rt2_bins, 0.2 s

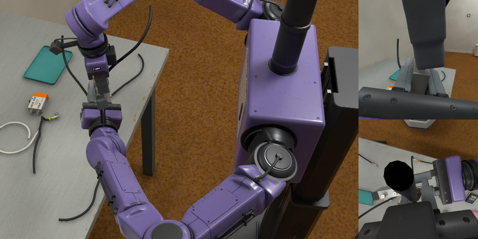R 480 29 1153, -8 -2 -100, -27 96 0, 16. L 505 3 1110, 31 -95 0, -92 -30 -26, 24. Camera 231 833 2049, 4 -63 -78, -99 -11 4

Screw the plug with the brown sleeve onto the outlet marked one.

0 128 128 128 135 131 103 255 128 128 128 128 128 128 254
